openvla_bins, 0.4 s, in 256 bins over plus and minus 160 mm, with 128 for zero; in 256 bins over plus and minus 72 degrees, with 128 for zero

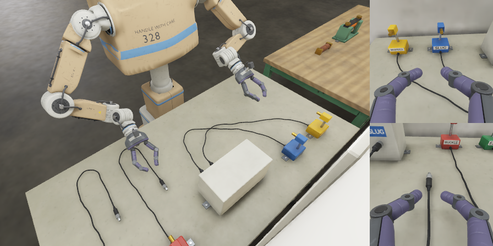R -134 167 829, 53 82 -19, -82 45 -35, 28, tips 0 -22 146, 0 22 146. L 334 -119 935, 58 80 -17, -79 48 -38, 27, tips 0 22 146, 0 -22 147. Base. Camera 775, -4 -66 -75

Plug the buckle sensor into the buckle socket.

150 156 121 128 128 128 57 128 128 128 128 128 128 128 128 128 128 128 128 55 128 128 128 128 128 128 128 128 128
